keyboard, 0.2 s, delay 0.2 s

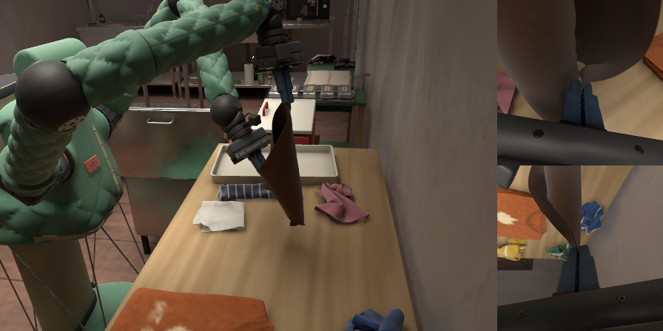R 76 288 891, 20 87 -45, 94 -4 33, 2. L 29 512 934, 51 72 -48, -82 22 -53, 2. Base. Camera 746, -2 46 89, 100 4 0

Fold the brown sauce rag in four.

R> d1 f2 s4 i3 e7 x2 L> d1 r2 w4 i2 j1 z2
